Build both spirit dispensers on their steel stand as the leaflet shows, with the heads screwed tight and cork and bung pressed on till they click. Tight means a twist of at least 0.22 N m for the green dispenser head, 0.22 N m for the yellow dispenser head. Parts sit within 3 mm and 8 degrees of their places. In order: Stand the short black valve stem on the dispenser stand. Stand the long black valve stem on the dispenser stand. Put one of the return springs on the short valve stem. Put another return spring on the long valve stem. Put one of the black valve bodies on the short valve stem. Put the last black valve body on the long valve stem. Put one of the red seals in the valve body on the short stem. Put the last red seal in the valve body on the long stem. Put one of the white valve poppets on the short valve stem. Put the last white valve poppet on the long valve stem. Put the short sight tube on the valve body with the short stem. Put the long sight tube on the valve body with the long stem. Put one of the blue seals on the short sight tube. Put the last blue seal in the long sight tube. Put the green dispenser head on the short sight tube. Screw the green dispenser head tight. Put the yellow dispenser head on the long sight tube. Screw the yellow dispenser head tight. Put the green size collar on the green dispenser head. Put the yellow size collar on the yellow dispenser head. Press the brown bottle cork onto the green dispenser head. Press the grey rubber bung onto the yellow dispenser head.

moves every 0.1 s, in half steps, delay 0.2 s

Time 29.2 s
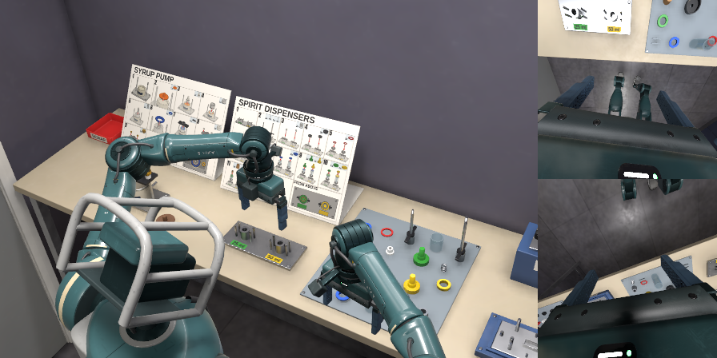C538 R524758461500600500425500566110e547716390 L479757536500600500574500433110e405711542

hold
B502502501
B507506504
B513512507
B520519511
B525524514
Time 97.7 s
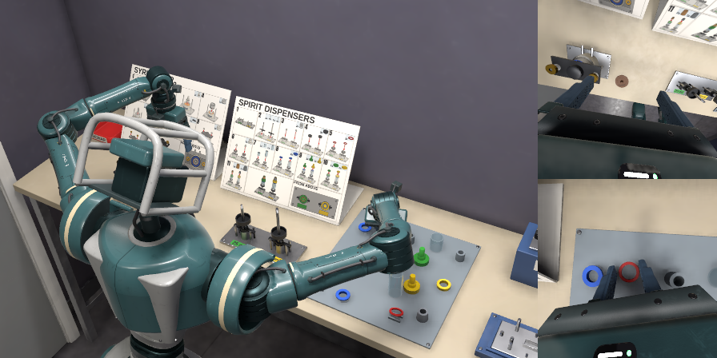C538 R563819588512587548597500475035e549744492 L410767632500600500585500447110e345724597

R500492500500500500497
R500478500
R487456504500500500509
R466438507
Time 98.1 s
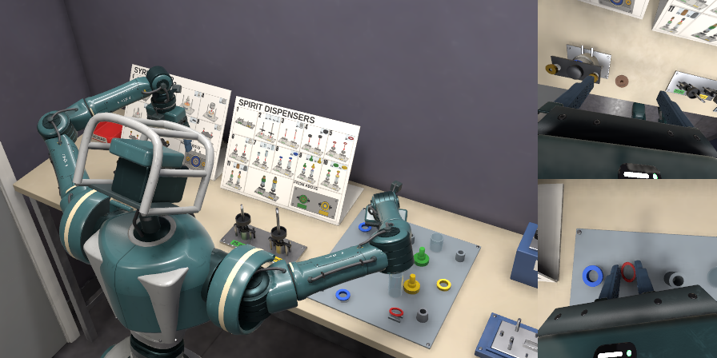C538 R563819588512587548597500475025e549744492 L410767632500600500585500447110e345724597

R449426510
R436422512500498500500
R430420515e490452508
R427420516500498500500e487452514
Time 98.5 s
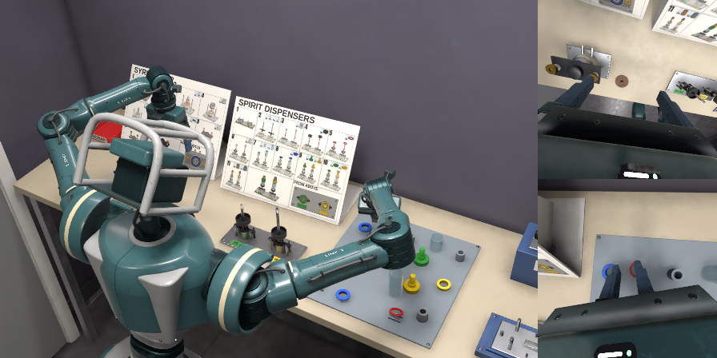C538 R556806590513587549597500475024e549738490 L410767632500600500585500447110e345724597

R426424514e485456515
R420430513498496502500e482460517
R413440509e482464521
R403456505500498500500e479464524
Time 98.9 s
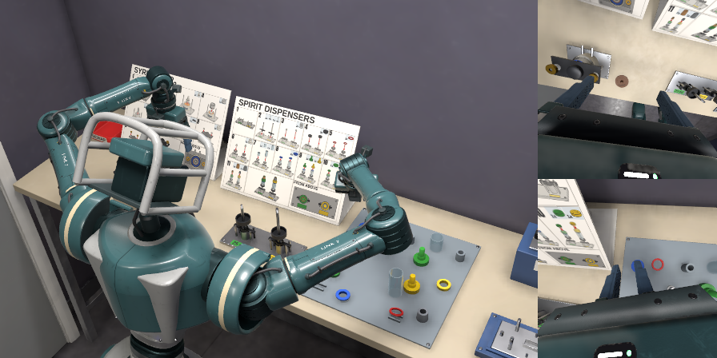C538 R540789593512586549597500476024e546728492 L410767632499600500585500447110e345724597

R398474500
R395488495500498500500
R393498493500496500500
R392502491
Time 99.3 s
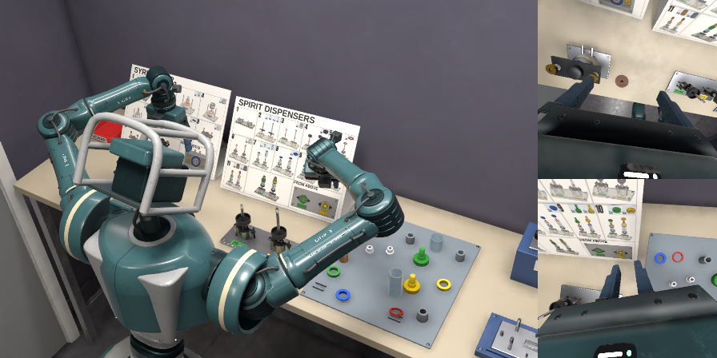C538 R519779594511587549598500478024e541720498 L410767632500600500585500447110e345724597

R393508485500498502500e466476538
R394512481500498502500
R396514477500496500500
R397514475
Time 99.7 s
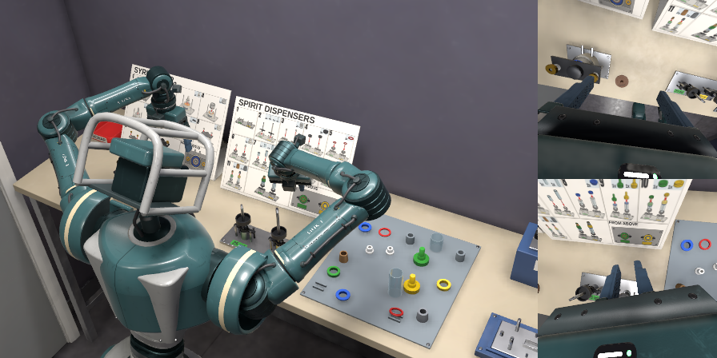C538 R496779591510587549598500480024e535715506 L410767632499600500585500447110e345724597

R397514475
R399514476500498502500
R414512479e449488541
R442510486500498500500
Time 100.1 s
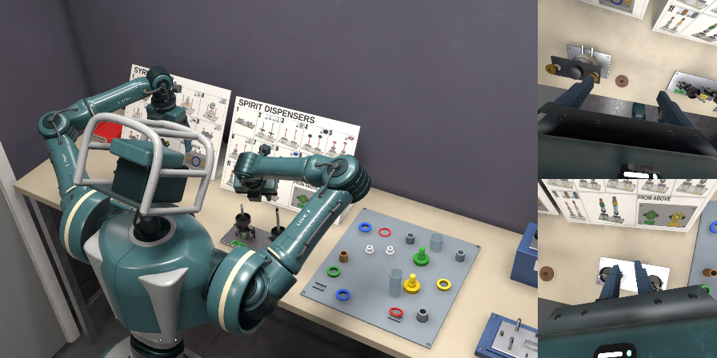C538 R473782586510587549598500482024e525712516 L410767632499600500585500447110e346724597

R467506491
hold
R498500500
hold
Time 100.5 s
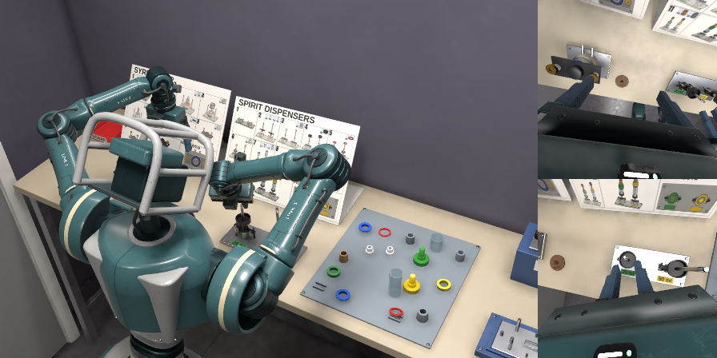C538 R459784583509587549598500483024e517710523 L410767632500600500585500447110e345724597

hold
R516502503500496500500
R537502509500494500505
R564504515500490500500
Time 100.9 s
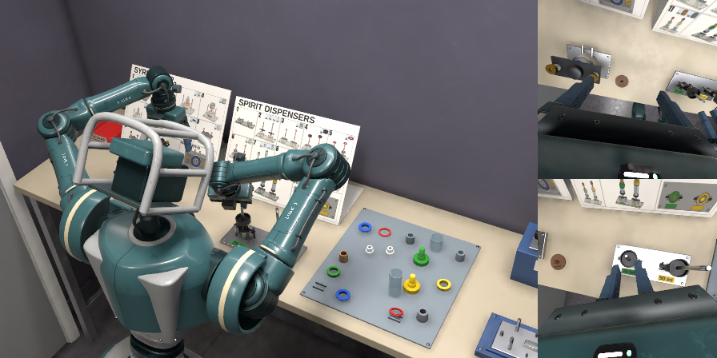C538 R459784583508587549599500483024e517710523 L410767632500600500585500447110e345724597

R588506520500486500504
R598506521500484502500
R602508522500484500504
R604506523500484500500e549524447
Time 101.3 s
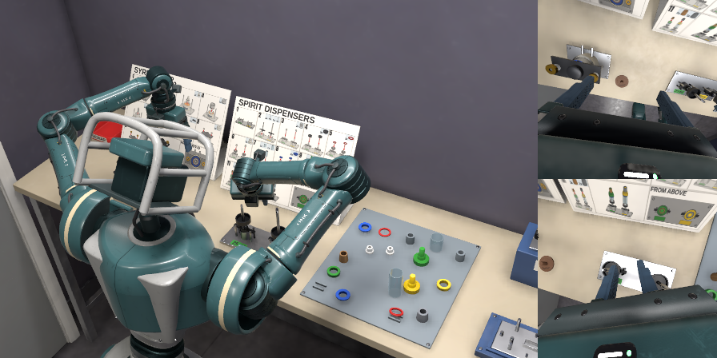C538 R474785586504587550600500492033e527714516 L410767632500600500585500447110e345724597

R602506520500484500504
R603504516500484500500
R606504513500484500503
R604502509500482498500
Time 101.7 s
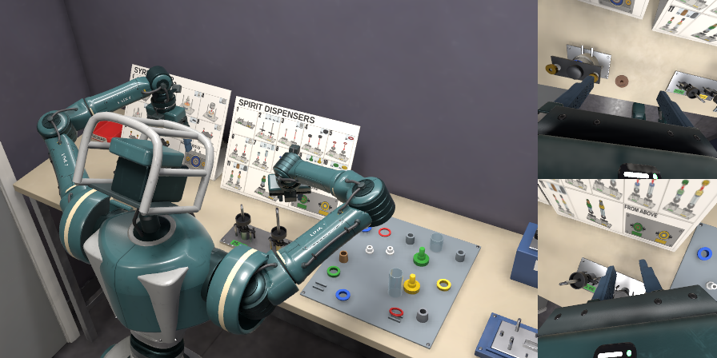C538 R497787591497587550600501504041e538720504 L410767632500600500585500447110e345724597

R605504505500482498504
R604512500500484500500
R602522498500482500500
R597534493500482498500
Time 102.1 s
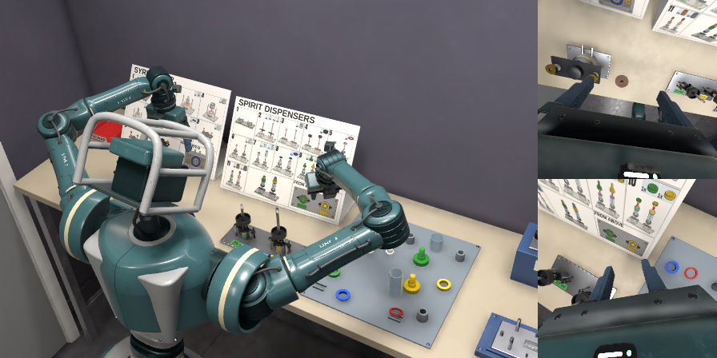C538 R520787592491587549599501517048e545728495 L410767632500600500585500447110e345724597

R592548488500482498500
R587558485500482500500
R581562481500484500504
R579564481500484498500
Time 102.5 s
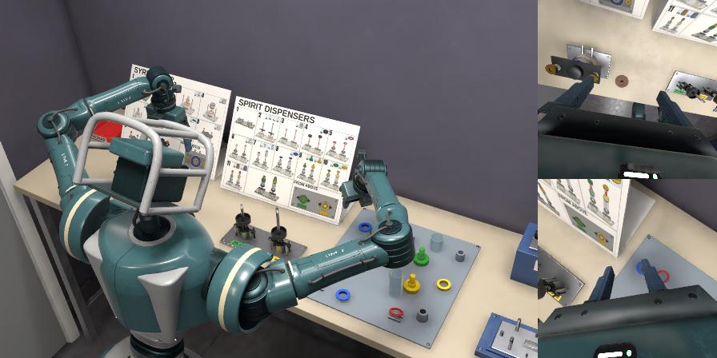C538 R541796590485587547595501530048e549737490 L410767632500600500585500447110e345724597

R575560482500484498500
R556546487500488498500
R536530493500492498500
R517512497
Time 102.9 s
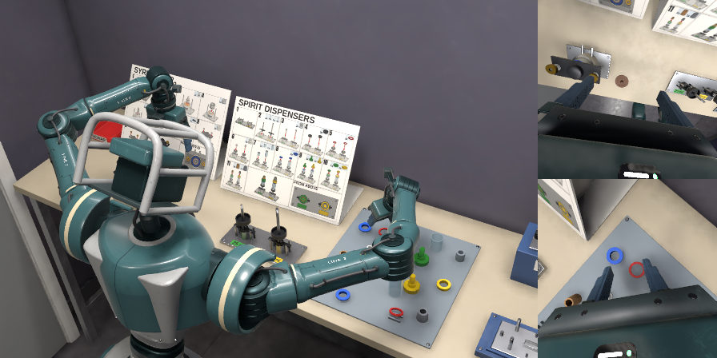C538 R558809587479587545591501541052e549747490 L410767632500600500585500447110e345724597

R504504499
hold
hold
R495506507
R492514511
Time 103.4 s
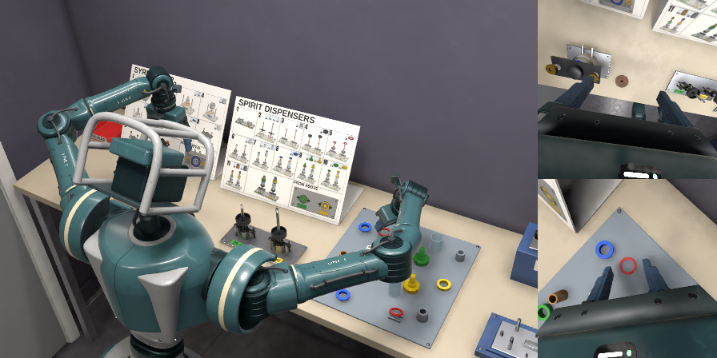C538 R561812586479587545590500543052e549750491 L410767632500600500585500447110e345724597

R491522513
R494526509
R497526505
R500522502
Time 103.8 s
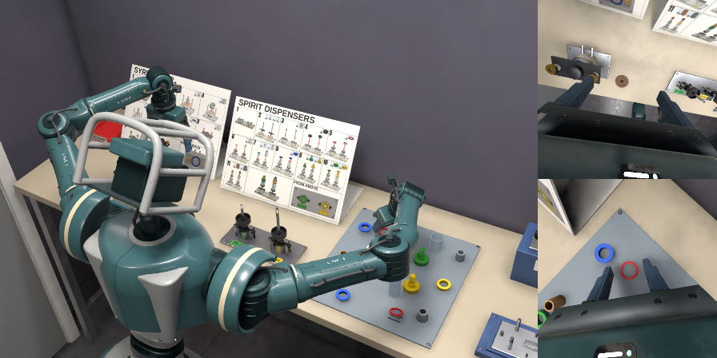C538 R560815588479587545590500543052e548751493 L410767632500600500585500447110e345724597

R500512500
hold
hold
R500500500500500500473
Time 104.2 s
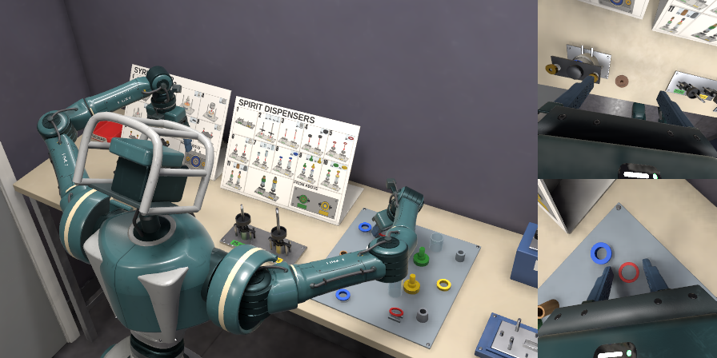C538 R560819588479587545590500543052e547754494 L410767632500600500585500447110e345724597

hold
hold
hold
hold
hold
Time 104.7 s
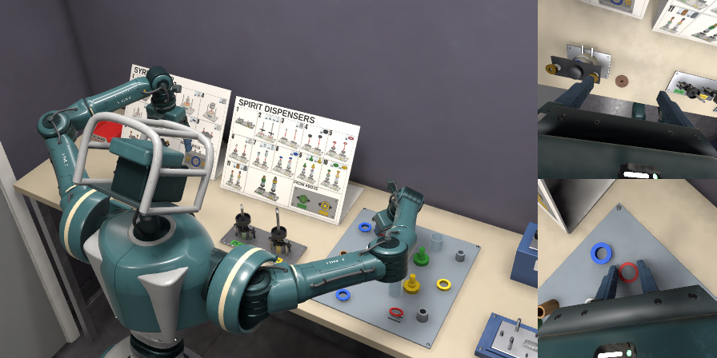C538 R560819588479587545590500543029e548754494 L410767632500600500585500447110e345724597

hold
hold
R500492500e502490502
R500476500e502480498
R489456504500504500500
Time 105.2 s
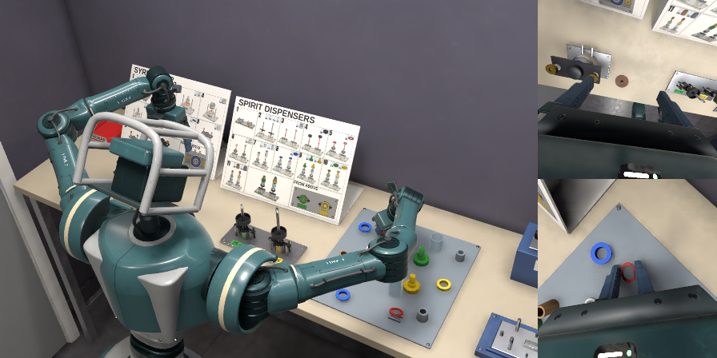C538 R560819588478587545590500543025e548754494 L410767632500600500585500447110e345724597

R468438506500508500500
R451426511500510500500
R438420514500514500500
R432422515500516500500
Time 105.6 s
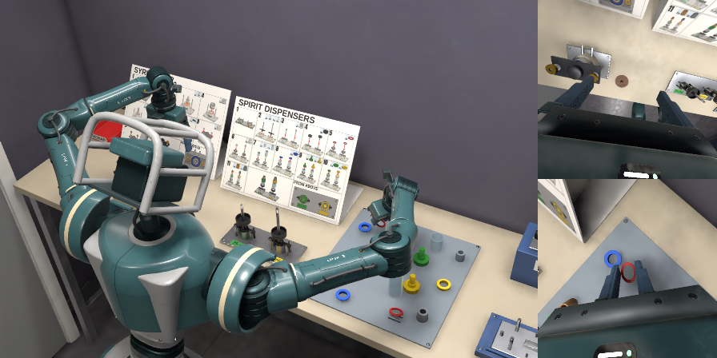C538 R555808589480587546592500539025e548748492 L410767632500600500585500447110e345724597

R430420515500516500500
R428424514500516502500
R422430513500516502500e485444511
R415440509500516500500
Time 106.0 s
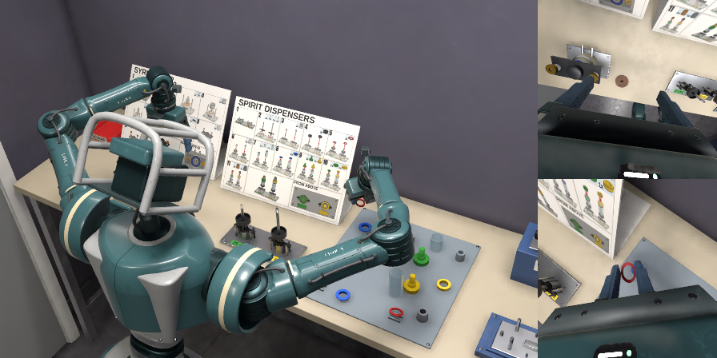C538 R540790593486587548596499528025e548737491 L410767632500600500585500447110e345724597

R405454506500516500500
R400472500500516502500
R397488496500516502500
R396498491500516500500
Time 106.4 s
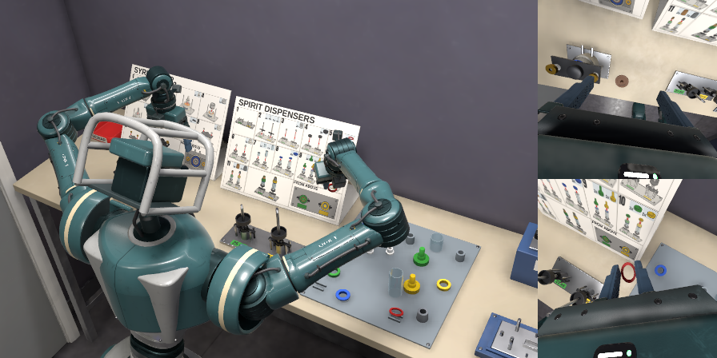C538 R520779594492587549599500516025e545725494 L410767632500600500585500447110e345724597

R396504488500516500500
R395506485500516502500e461462541
R398510482500516502500
R398512478500516500500
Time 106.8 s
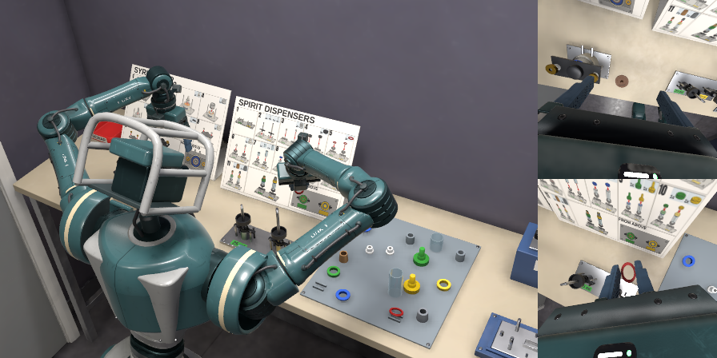C538 R498779592498587550600500504025e539717501 L410767632499600500585500447110e345724597

R399514476500516500500
R399514474500516502500
R401516474500516502500e432478554
R418512480500512500500
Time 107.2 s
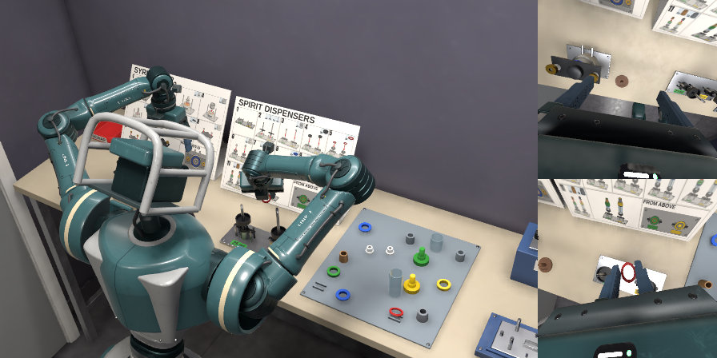C538 R475782587504587550600500492025e528710511 L410767632499600500585500447110e345724597

R442508486500508500500
R467506491500506502500
hold
hold
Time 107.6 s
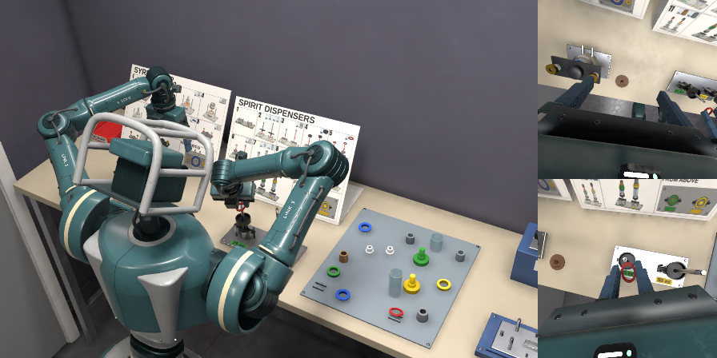C538 R459784583508587549599500484025e516707521 L410767632500600500585500447110e345724597

hold
R503500515
R505500527
R506504532
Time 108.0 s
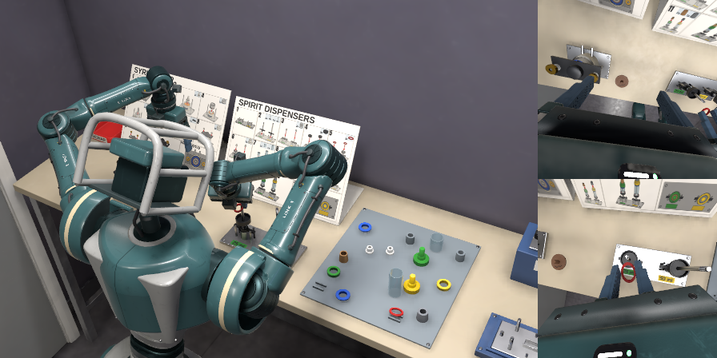C538 R459784583508587549599500483025e515707522 L410767632500600500585500447110e345724597

R505506527500500498500
R502506519
R502506511500500500500
R502510502
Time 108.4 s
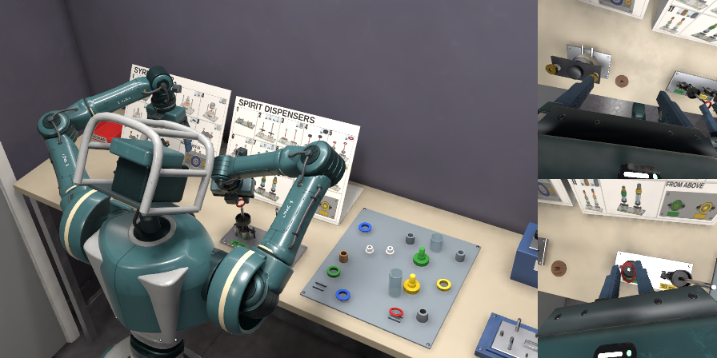C538 R460785589509587549599500483025e514709524 L410767632500600500585500447110e345724597

R500518500
R500532500
R500544500e493514513
R500548500
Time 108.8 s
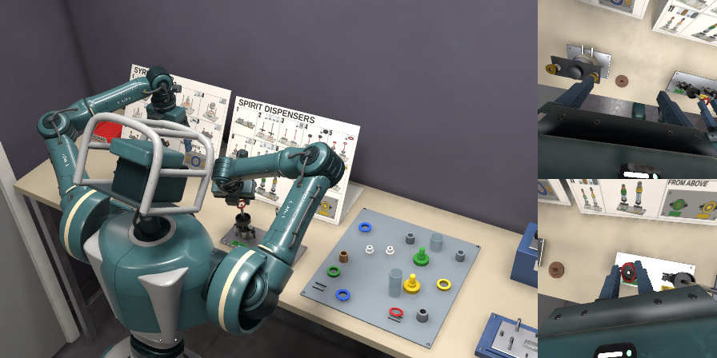C538 R460788590508587549599500483025e514711525 L410767632500600500585500447110e345724597

R498546498
R500532498
R500516500
R500506500
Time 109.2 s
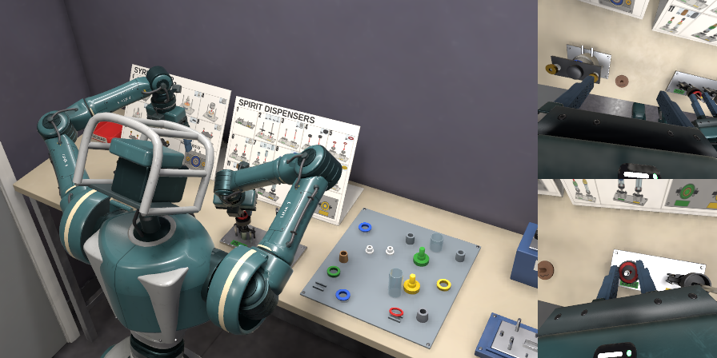C538 R460798590509587549599500483031e512715529 L410767632500600500585500447110e345724597

hold
R500500500
hold
R500500500500500500514
hold
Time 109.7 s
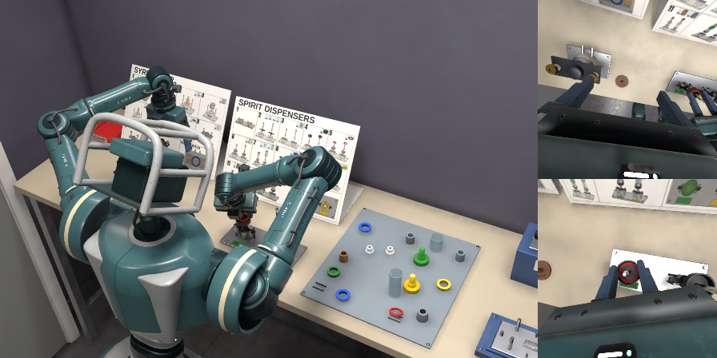C538 R460800590508587549599500483033e512716529 L410767632500600500585500447110e345724597

hold
hold
hold
hold
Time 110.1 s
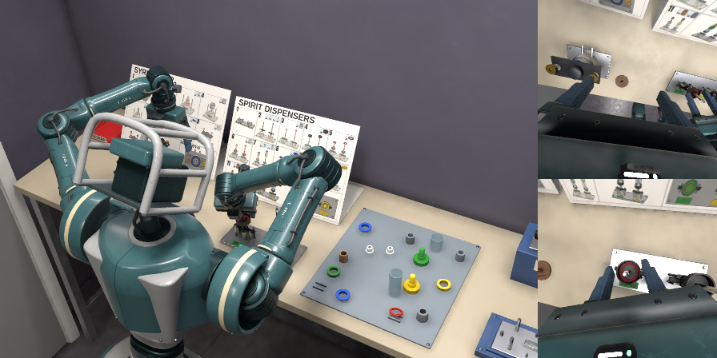C538 R460800590508587549599500483047e512716529 L410767632500600500585500447110e345724597

R498486491
R496470477
R503454452498502500500
R516442432496506499500
R529436424496510501500e535448438
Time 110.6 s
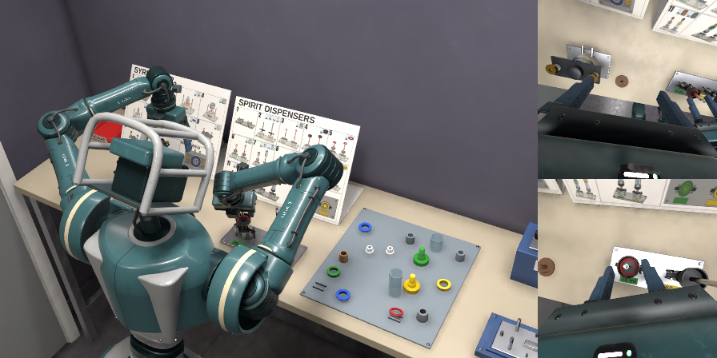C538 R459795586509587549599500483047e513714528 L410767632500600500585500447110e345724597

R543436425493512503500e543454425
R560444426491514502500e554468415
R570456426491514502503e559482408
R580474428491514502500e562498404
